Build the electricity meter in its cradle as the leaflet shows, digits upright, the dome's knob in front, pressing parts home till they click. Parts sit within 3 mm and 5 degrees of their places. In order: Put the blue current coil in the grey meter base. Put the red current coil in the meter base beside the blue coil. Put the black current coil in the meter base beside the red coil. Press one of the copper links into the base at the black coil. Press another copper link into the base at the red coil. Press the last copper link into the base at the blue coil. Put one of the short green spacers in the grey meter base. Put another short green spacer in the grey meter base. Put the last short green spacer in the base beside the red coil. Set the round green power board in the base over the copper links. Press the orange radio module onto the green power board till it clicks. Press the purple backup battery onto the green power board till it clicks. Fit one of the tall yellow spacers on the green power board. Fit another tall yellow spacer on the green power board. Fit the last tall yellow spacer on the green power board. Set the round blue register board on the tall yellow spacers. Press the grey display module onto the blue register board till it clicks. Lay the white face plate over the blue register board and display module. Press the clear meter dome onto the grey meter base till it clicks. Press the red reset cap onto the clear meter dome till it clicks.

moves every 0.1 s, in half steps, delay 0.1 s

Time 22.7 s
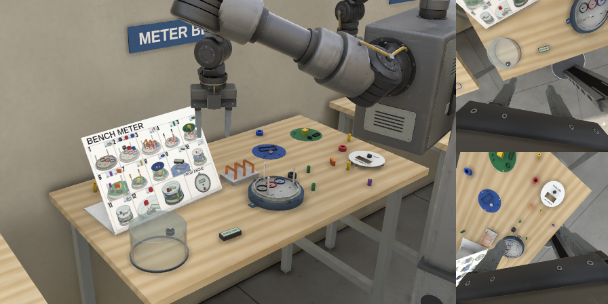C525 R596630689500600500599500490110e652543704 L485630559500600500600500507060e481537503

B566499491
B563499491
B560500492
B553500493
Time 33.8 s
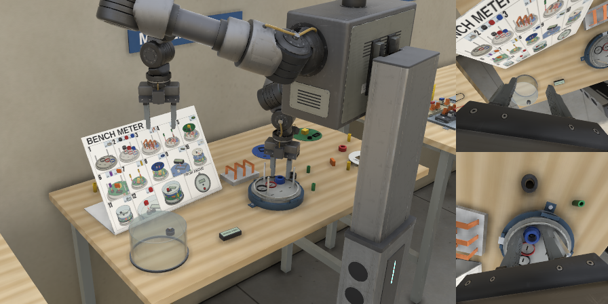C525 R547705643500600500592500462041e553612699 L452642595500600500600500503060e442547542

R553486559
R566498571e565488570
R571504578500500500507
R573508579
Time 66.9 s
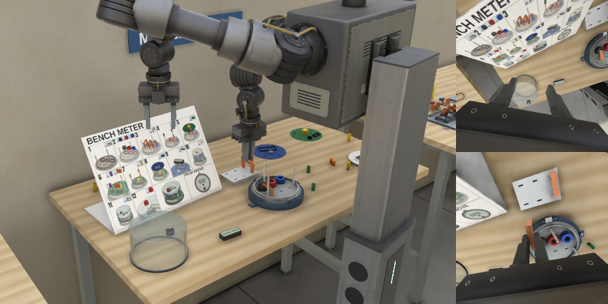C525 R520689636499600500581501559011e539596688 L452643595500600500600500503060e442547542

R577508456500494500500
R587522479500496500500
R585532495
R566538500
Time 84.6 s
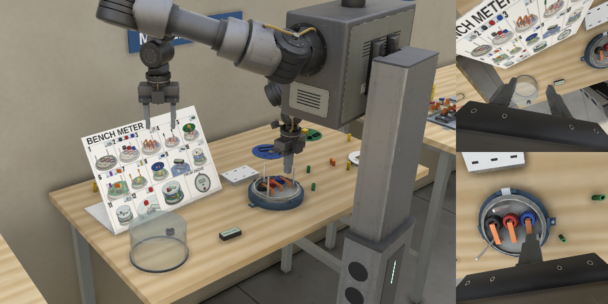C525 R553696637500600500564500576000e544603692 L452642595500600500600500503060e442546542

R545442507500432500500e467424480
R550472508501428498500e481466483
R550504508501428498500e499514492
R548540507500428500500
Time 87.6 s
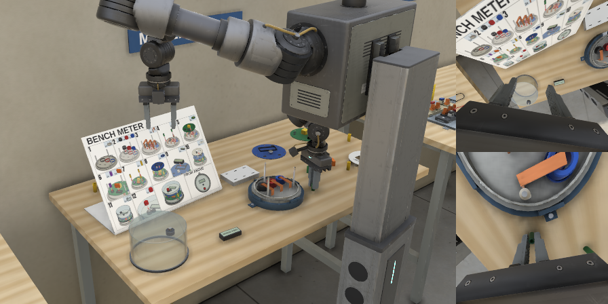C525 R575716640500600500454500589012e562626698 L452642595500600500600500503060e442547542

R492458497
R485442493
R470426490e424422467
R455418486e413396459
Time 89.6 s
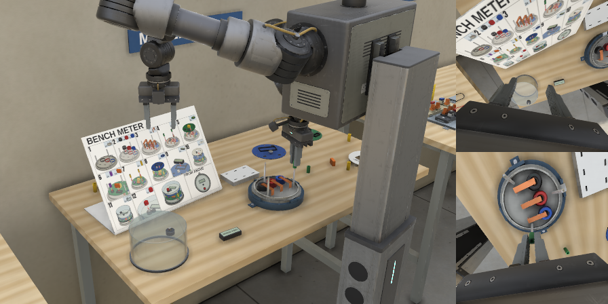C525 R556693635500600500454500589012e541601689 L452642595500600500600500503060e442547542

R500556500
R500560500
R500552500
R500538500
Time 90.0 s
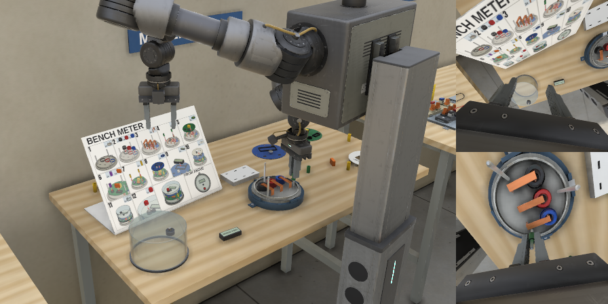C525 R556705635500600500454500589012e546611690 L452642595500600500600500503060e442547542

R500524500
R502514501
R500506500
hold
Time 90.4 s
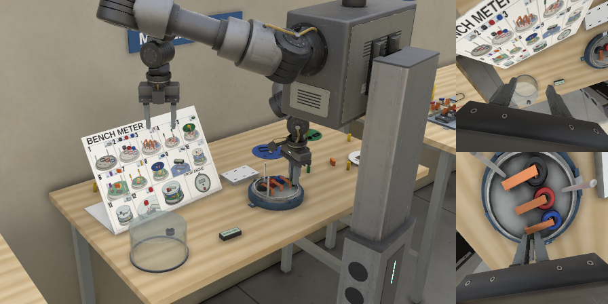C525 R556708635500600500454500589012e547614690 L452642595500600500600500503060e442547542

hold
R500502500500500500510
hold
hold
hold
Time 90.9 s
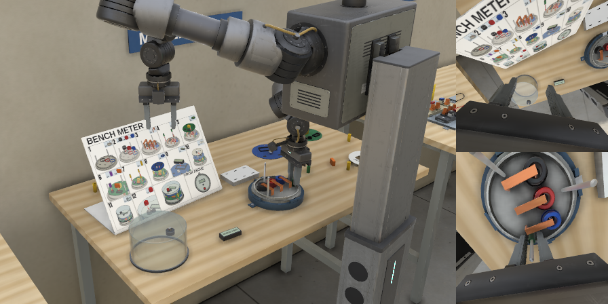C525 R556709635500600500454500589022e547614690 L452643595500600500600500503060e442547542

R500494500
R500484500
R500466500
R500448500e476454495
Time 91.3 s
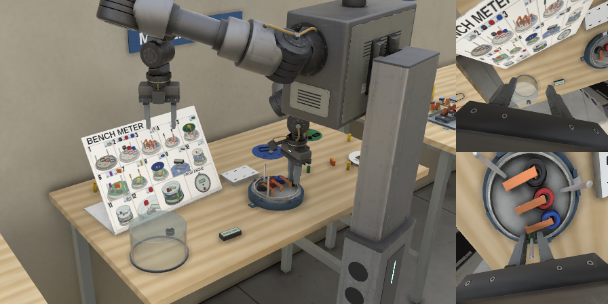C525 R556705635500600500454500589022e546612690 L452642595500600500600500503060e442547542

R503440502
R506440505
R517458518500498500500
R529484535500494500500
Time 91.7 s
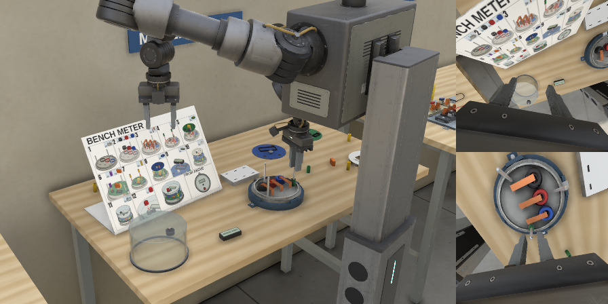C525 R558693636500600500453500588022e543602691 L452643595500600500600500503060e442546542

R539510558500490500507
R546528578500484500500
R547536589498478499500
R545538593500474500500e622528604
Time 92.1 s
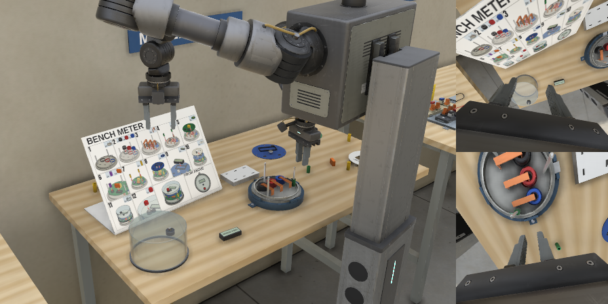C525 R567698651500600500443500582029e557605707 L452642595500600500600500503060e442546542

R542536590500474500500e638528596
R540534586500474500500e643522580
R532528573500478500500e629516559
R524520551500484500500e599516536
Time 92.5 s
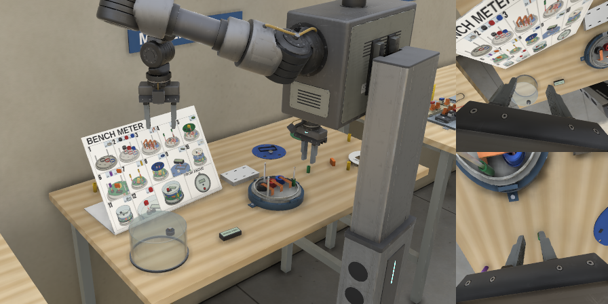C525 R575705669500600500430500571029e586610725 L452642596500600500600500503060e442547542

R514510528500490500500
R504504511
R499500502
hold
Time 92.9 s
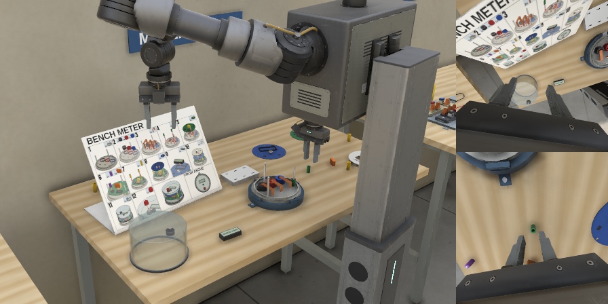C525 R576706673500600500427500568029e593611727 L452642595500600500600500503060e442547542

hold
R497510500
R494522501
R496534499
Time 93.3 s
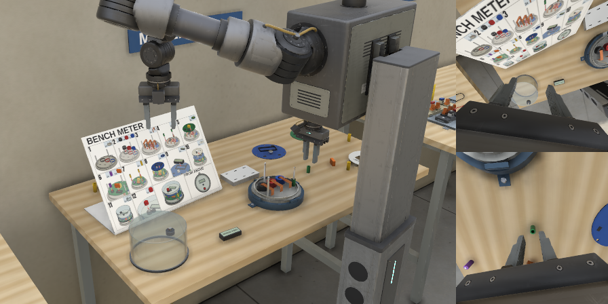C525 R576709673500600500427500568029e593612727 L452642595500600500600500503060e442547542

R496538499502500501500
R497532500
R498522499
R500512500
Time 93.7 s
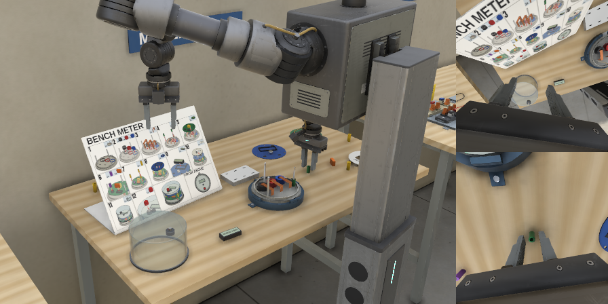C525 R575715673500600500427500568029e595617725 L452642595500600500600500503060e442547542

hold
hold
R500500500500500500471
hold
hold
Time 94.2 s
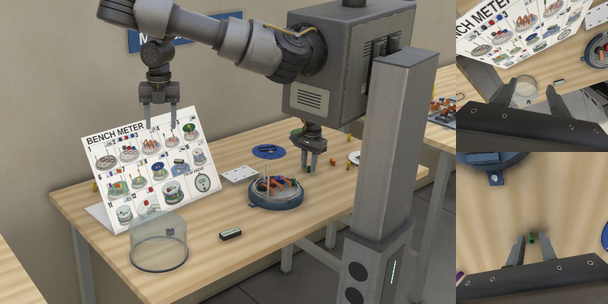C525 R575716673500600500427500568023e595617725 L452642595500600500600500503060e442547542

hold
hold
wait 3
R500490500
R500480497
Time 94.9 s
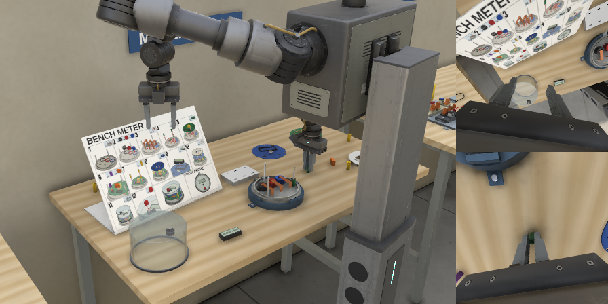C525 R575716673500600500427500568011e595617725 L452642595500600500600500503060e442547542

R493468490
R481462478
R465460460
R451462442
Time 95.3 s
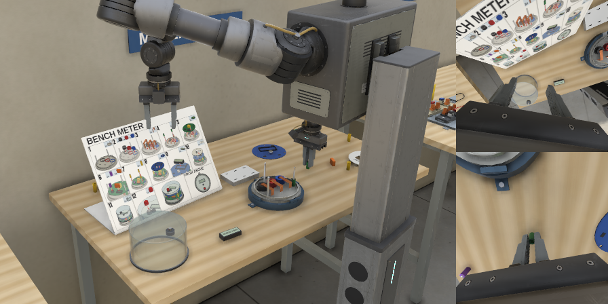C525 R572709670499600500427499568011e586614723 L452642596500600500600500503060e442547542

R441466432
R434468424e381484431
R434470422e380468423
R436468423e387456418
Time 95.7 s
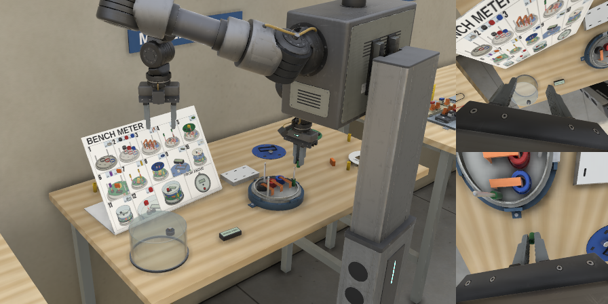C525 R560702655500600500427500568011e561610709 L452643595500600500600500503060e442547542

R439468422e402456417
R440466421e409448412
R444462419e421450412
R447462419e439462418
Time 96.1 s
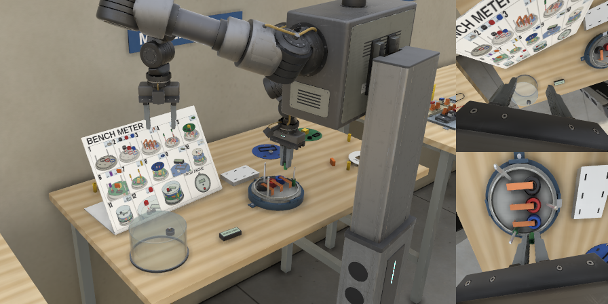C525 R547695638500600501427499568011e542599691 L452642595500600500600500503060e442547542

R449464418e451470419
R453466423e460476421
R462478438
R471492455
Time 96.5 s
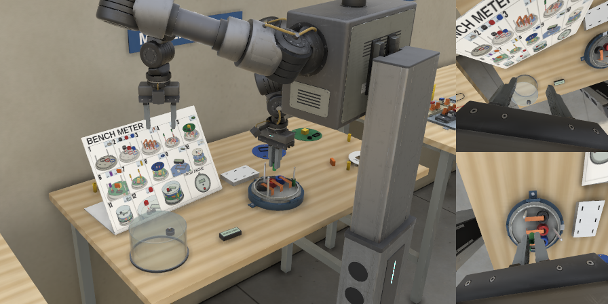C525 R536687622500600501427500568011e533594675 L452643595500600500600500503060e442547542

R484502475
R495508491
R498508499
hold
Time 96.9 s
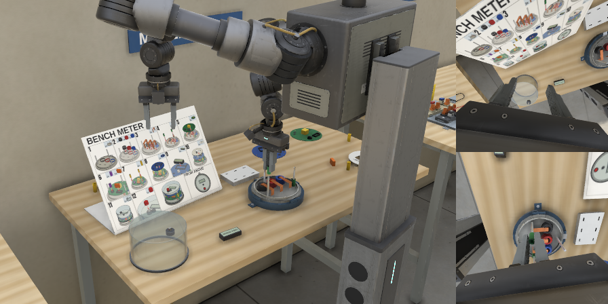C525 R533688617500600501427500568011e532595672 L452642595500600500600500503060e442547542

hold
hold
R502504501
R502508501
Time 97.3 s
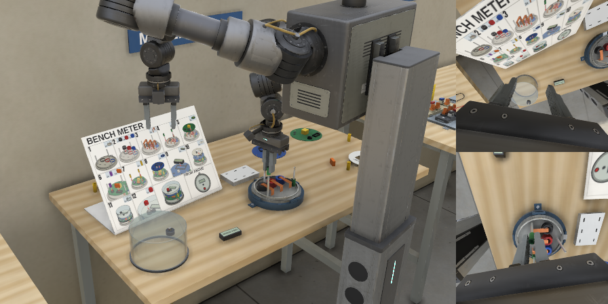C525 R533688617500600501427500568011e532596672 L452642595500600500600500503060e442547542

R502514501
R500520500
R500534500
R500548500
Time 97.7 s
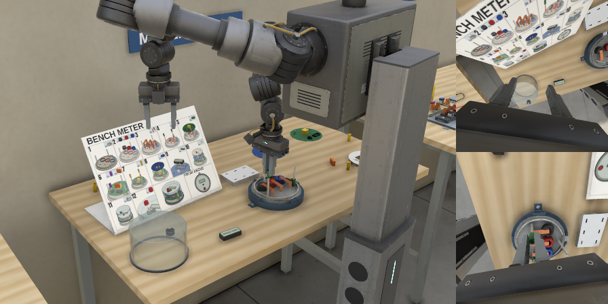C525 R533693617500600501427500568011e533599672 L452642595500600500600500503060e442547542

R500558500
R500560500e517554498
R502550501e522558501
R502540501e519546502
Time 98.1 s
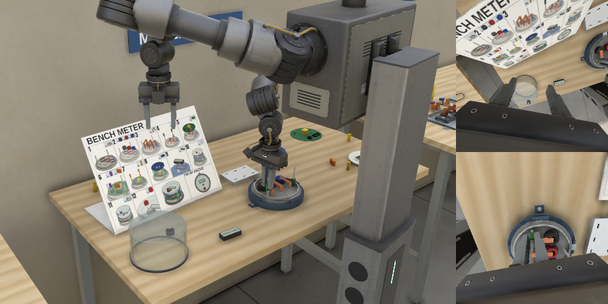C525 R533705617500600501427500568011e536610671 L452643595500600500600500503060e442547542

R500524500
R500514500
hold
R500502500
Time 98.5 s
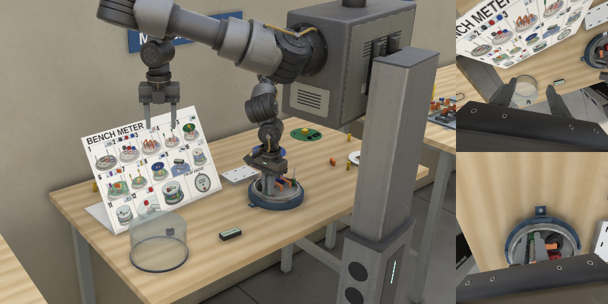C525 R533708617500600501427500568011e538613671 L452642595500600500600500503060e442547542

hold
hold
R500502500500500500510
hold
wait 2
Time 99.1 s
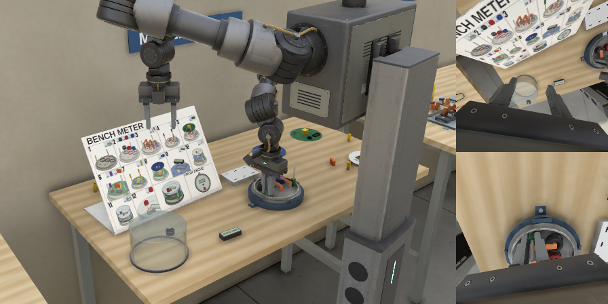C525 R533709617500600501427500568021e538613671 L452642595500600500600500503060e442547542

hold
hold
R500494500
R500486500
R500472500
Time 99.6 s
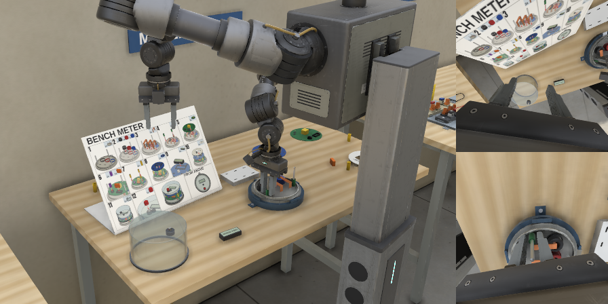C525 R533707617500600501427500568021e538613671 L452642595500600500600500503060e442547542

R503456500
R502444501
R498436503500502500500
R492440514500510503500e487446513
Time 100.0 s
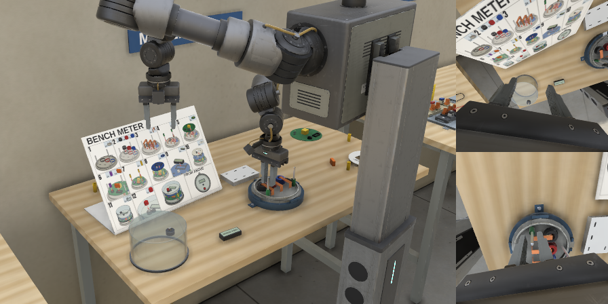C525 R533696617500600500427499568021e535605673 L452642595500600500600500503060e442547542

R484450531499520504500e492436527
R471460551498532506508e505446549
R462472572497544510500e522466570
R458482581496550512500
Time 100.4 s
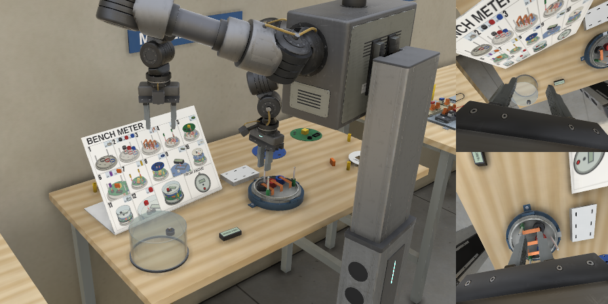C525 R528687627495600500444497583028e536595682 L452643595500600500600500503060e442547542

R459486580493550512500
R467490566493540510500
R476492547497528508500
R486496525499516504500
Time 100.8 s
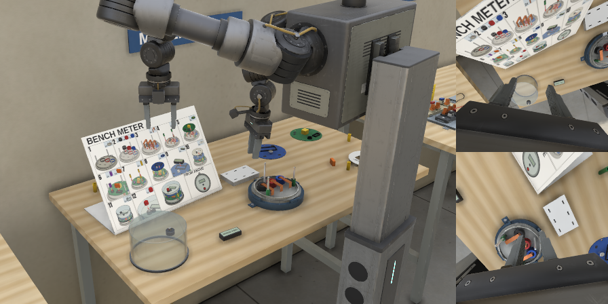C525 R520685641487599498471498596029e543593696 L452642596500600500600500503060e442547542

R494498508
hold
hold
R502500501
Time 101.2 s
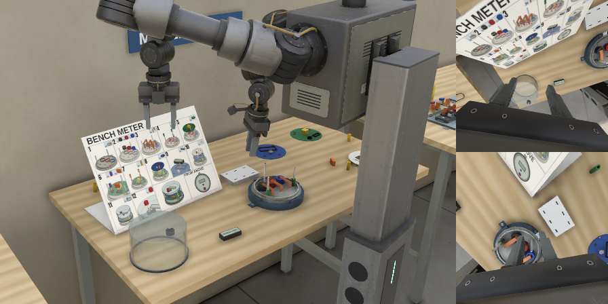C525 R520685642486599499474498596029e544593697 L452642595500600500600500503060e442547542

hold
hold
hold
hold
R502500501 B505500500
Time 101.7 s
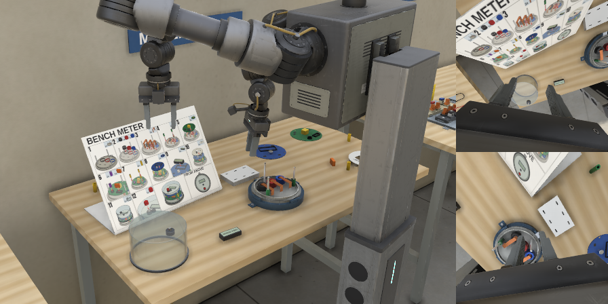C525 R520685642486599499473498596029e544592697 L452642595500600500600500503060e442547542

B517500500
B532500500
B541500500
B541500500
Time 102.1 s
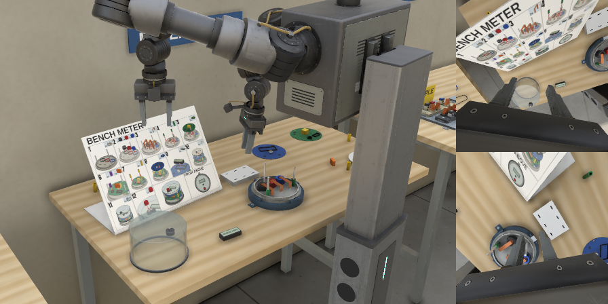C525 R512685650486599499473497596029e536592705 L445642602500600500600500503060e433547550

B530500500
B513500500
hold
hold
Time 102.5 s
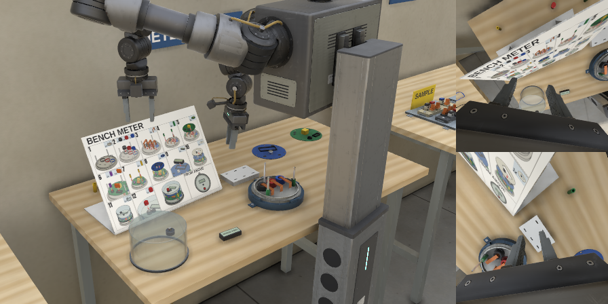C525 R503686658487599498474499596029e530592710 L435643611501600499600499503060e428546554

L523492480503500502500
hold
hold
hold
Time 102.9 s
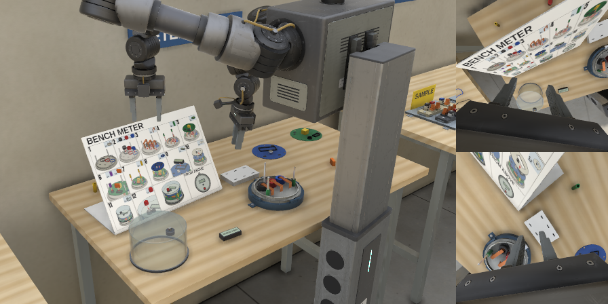C525 R508684653486599500473497596029e530592710 L441641606499600501600501503060e428547554

hold
hold
hold
R509496495
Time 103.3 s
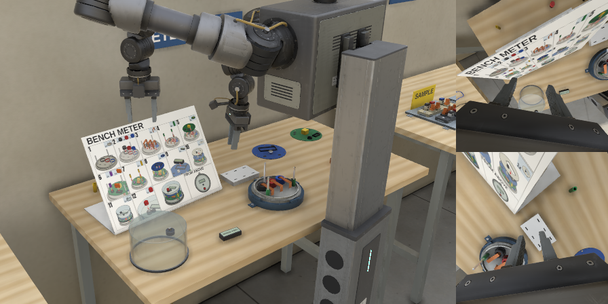C525 R505685656487599499473498596029e530593710 L438643609500600500600500503060e428547555

R505506514500502500500 L504498498
R498518536499506502500
R494532561498510503500
R490542575498512503500
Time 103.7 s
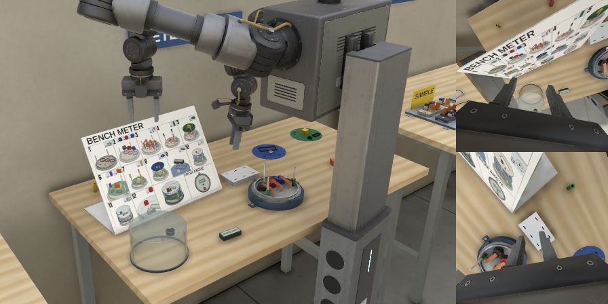C525 R505689662485599499477498597029e535595715 L438643609500600500600500503060e428547555

R477546579498516503500
R458544574498516503500
R434544563498514503500
R413540551498508503500
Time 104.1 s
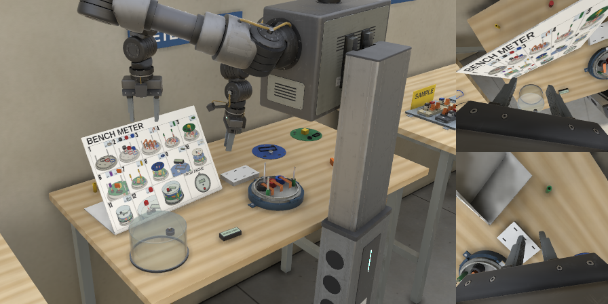C525 R497698678483599499488499599029e542601721 L439642608500600500600500503060e428547555

R407536542
R409528536502498501500
R432520523502496501500
R457512513
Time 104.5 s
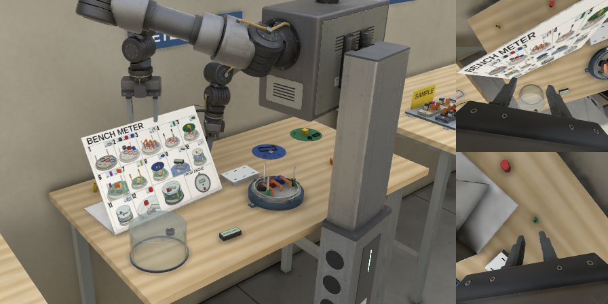C525 R479705685483599498488500599029e536604713 L438643608500600500600500503060e428547555

R480504507
R493500502
hold
hold
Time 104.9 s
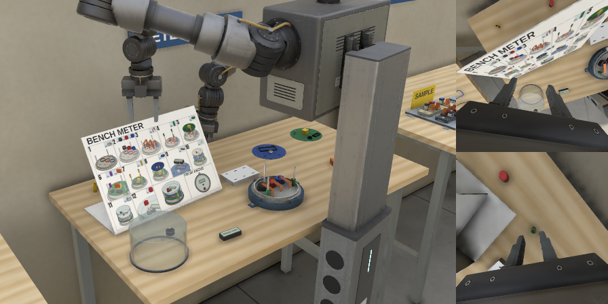C525 R476705686483598498487500599029e535604711 L438642608500600500600500503060e428547555

hold
hold
R497506500
R495514504
R495524504
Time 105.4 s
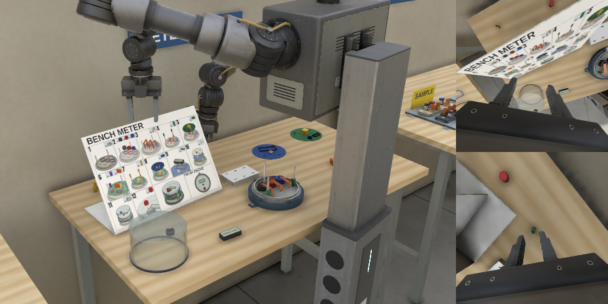C525 R476706686483598498488499599029e534605711 L438642608500600500600500503060e428547555

R496530502
R497532500
R500530500500498500500
R500524500
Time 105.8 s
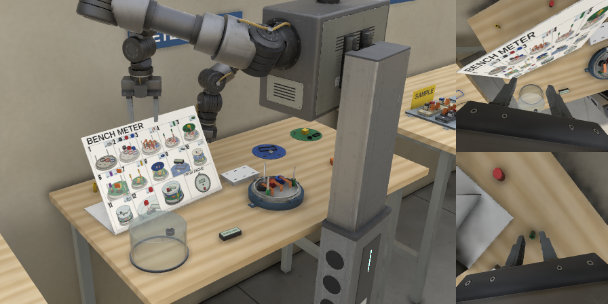C525 R475712687483598498487500599029e534610707 L438643608500600500600500503060e428547555

R500516500
hold
hold
R500500500500500500470
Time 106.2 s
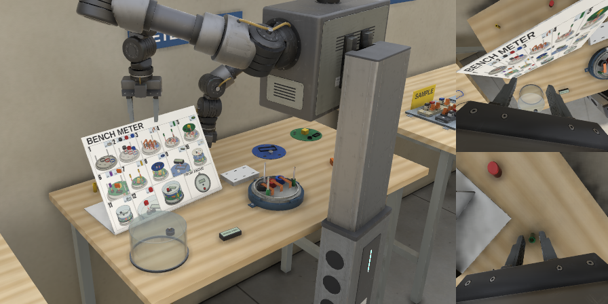C525 R475715687483599498487500599029e534611706 L438643608500600500600500503060e428547555

hold
hold
hold
hold
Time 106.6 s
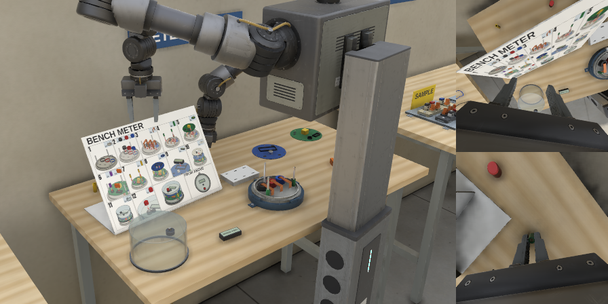C525 R475715687483599498487500599011e534611706 L438643608500600500600500503060e428547555

hold
R502490501
R503480500
R513470493500502500500
R528466484500504500500
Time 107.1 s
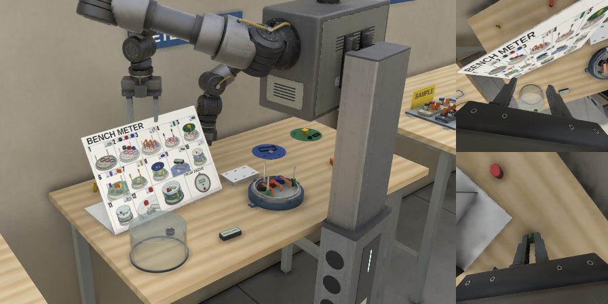C525 R476712686483599498487499599011e535609709 L438643608500600500600500503060e428547555

R550466471500508500500e519478537
R570472458498512499500e522486534
R579472447498520499500e519496525
R582470439500526497500e513500515
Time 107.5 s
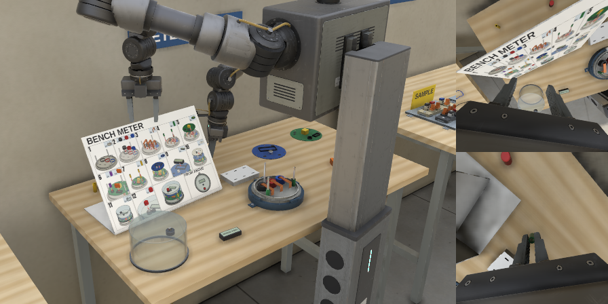C525 R489705678482598499497500600011e539606716 L438642609500600500600500503060e428547555

R580466435500528497500e503502502
R577462436500530497500e492500491
R576462435501532498500e479496479
R577462433501532498500e458476460
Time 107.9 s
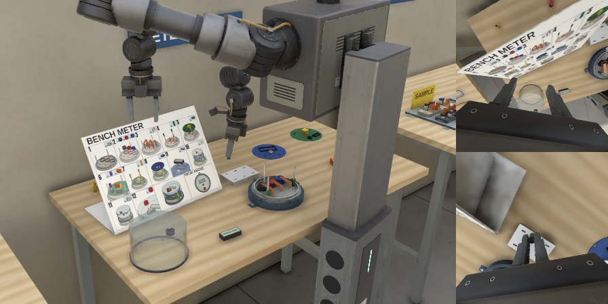C525 R506697665483599503518500598011e538606715 L438643608500600500600500503060e428547555

R578462431501532498500e435446440
R578462434501532498500e424432419
R577462436501532498500e431448406
R573466438501530498500e438460394
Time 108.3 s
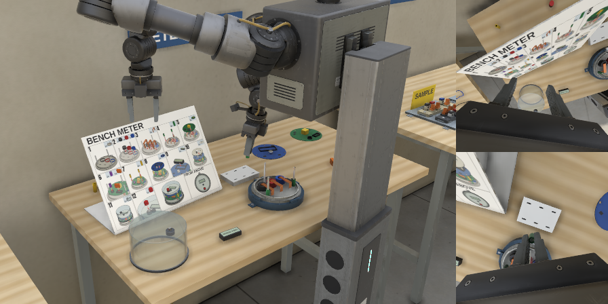C525 R522689651484598507540500591011e524595700 L438643608500600500600500503060e428547555

R561478451501526498500e451468397
R548492464501520498500e465480415
R527504478500512500500e483500449
R512510491e496510479
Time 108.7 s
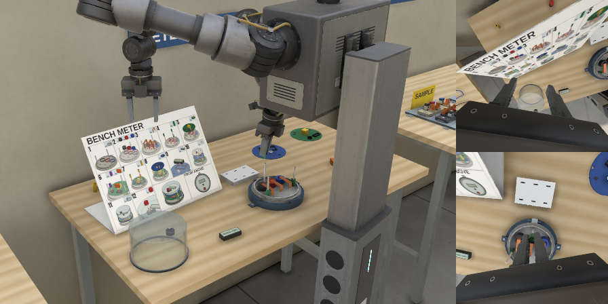C525 R532687642485598510553500585011e517591683 L438643608500600500600500503060e428547555

Re501508496
hold
R500500500
hold
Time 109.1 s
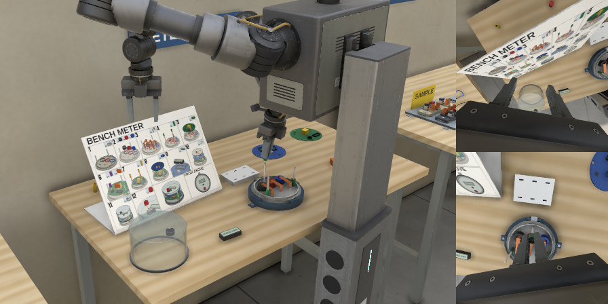C525 R532688642485598509554500584011e517592683 L438643609500600500600500503060e428547555

R501500498
hold
R500502500
R500506500501500498500
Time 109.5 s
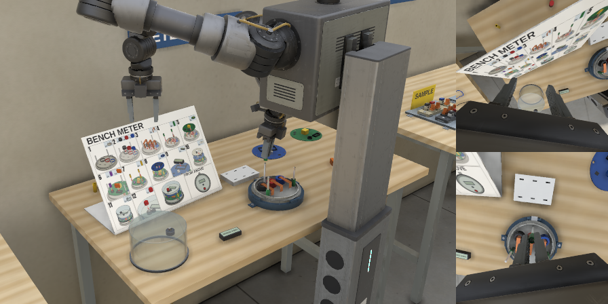C525 R532688642485598509553500585011e517592683 L438643608500600500600500503060e428547555

R500512500
R500516500
R500526500
R500540500
